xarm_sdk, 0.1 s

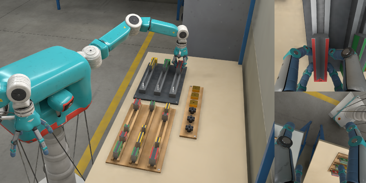R 375 -293 1145, 0 -1 -100, 0 100 -1, 126, tips 0 -73 123, 72 0 123, 0 72 123, -72 0 123. L 269 781 930, 1 0 -100, -33 -94 0, 36, tips 0 25 122, 25 0 122, 0 -25 122, -25 0 122. Base. Camera 1140 -657 1871, -53 63 -56, 77 64 0
right.set_servo_cartesian([375.2, -293.1, 1144.8, -179.7, 0.0, -180.0])
right.set_gripper_position(850)
right.move_thumb(0.0, -72.6, 123.2)
right.move_index(72.4, 0.0, 123.3)
right.move_middle(0.0, 72.4, 123.3)
right.move_ring(-72.4, 0.0, 123.3)
left.set_servo_cartesian([268.5, 780.9, 930.0, -179.9, -0.3, -19.3])
left.set_gripper_position(241)
left.move_thumb(0.0, 24.7, 121.7)
left.move_index(24.6, 0.0, 122.1)
left.move_middle(0.0, -24.5, 122.4)
left.move_ring(-25.3, 0.0, 122.0)
base.move(0.0, 0.0, 0.0)

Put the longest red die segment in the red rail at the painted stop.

right.set_servo_cartesian([375.2, -293.9, 1144.6, -179.7, 0.0, -180.0])
left.set_servo_cartesian([268.2, 780.8, 927.7, -179.8, -0.4, -19.3])
left.set_gripper_position(141)
left.move_thumb(0.0, -0.7, 107.5)
left.move_index(-11.2, 0.0, 98.5)
left.move_middle(-3.0, 12.5, 97.4)
left.move_ring(10.7, 0.0, 98.4)
